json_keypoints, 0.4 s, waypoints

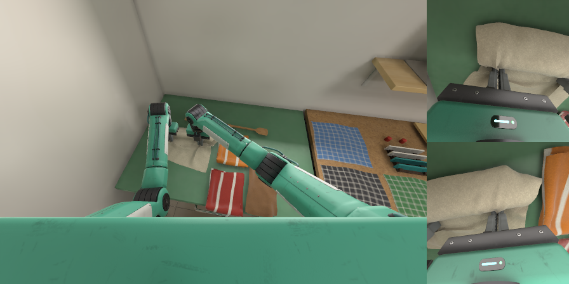R 613 69 797, 0 -1 -100, -19 -98 1, 4. L 638 229 797, 2 0 -100, -18 -98 0, 4. Base. Head 0 55. Camera 128 1 1504, 57 0 -82, 0 -100 0
{"right": {"points": [612.1, 69.4, 916.9, 614.9, 80.4, 796.9, 610.4, 56.7, 797.0]}, "left": {"points": [636.4, 229.7, 916.6, 636.3, 217.6, 796.6, 640.5, 241.1, 796.6]}, "base": [0.0, 0.0, 0.000], "head": [0.000, 0.961]}

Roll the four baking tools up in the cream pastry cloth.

{"right": {"points": [610.0, 70.1, 933.6, 614.9, 80.3, 813.5, 610.2, 56.1, 813.8]}, "left": {"points": [636.8, 229.8, 934.4, 636.4, 216.7, 814.5, 641.1, 241.8, 814.4]}, "base": [0.1, 0.1, 0.000]}
